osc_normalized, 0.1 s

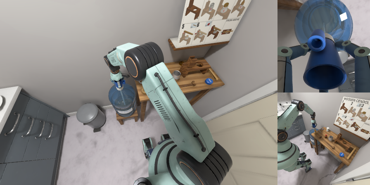R 541 261 18, -1 0 -100, -59 81 1, 51, tips 0 -32 146, 29 18 146, -29 17 146. Base. Camera 39 196 685, 50 -10 -86, -20 -98 0

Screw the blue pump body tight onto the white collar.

[-0.007, -0.002, -0.001, -0.009, -0.004, -0.325, 0.49, 0.000, 0.000, 0.000, 0.000, 0.000, 0.000, 0.000, 0.000, 0.000, 0.000, 0.000, 0.000]
